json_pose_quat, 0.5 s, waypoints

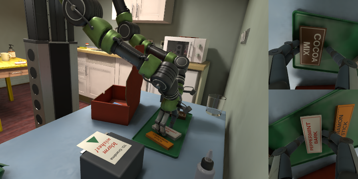R 598 -8 20, -1 -1 -100, -25 -97 1, 44, tips 0 -31 145, 12 30 147, -12 30 147. L 582 162 21, 7 2 -100, 14 -99 -1, 70, tips 0 44 146, 12 -43 147, -12 -43 147. Base. Camera 748 -566 358, -46 83 -31, 86 51 7
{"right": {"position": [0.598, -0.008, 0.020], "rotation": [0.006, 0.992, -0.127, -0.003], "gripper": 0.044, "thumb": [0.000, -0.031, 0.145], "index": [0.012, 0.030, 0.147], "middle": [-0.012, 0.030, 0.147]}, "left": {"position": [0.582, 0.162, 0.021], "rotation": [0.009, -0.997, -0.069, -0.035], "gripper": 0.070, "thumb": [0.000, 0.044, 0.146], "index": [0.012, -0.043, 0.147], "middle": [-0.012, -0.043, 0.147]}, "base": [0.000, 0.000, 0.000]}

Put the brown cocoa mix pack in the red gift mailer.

{"right": {"position": [0.598, -0.009, 0.019], "rotation": [0.009, 0.992, -0.127, -0.004], "gripper": 0.028, "thumb": [0.000, -0.022, 0.144], "index": [0.012, 0.022, 0.145], "middle": [-0.012, 0.022, 0.145]}, "left": {"position": [0.582, 0.163, 0.020], "gripper": 0.043, "thumb": [0.000, 0.031, 0.144], "index": [0.012, -0.033, 0.146], "middle": [-0.012, -0.034, 0.146]}}
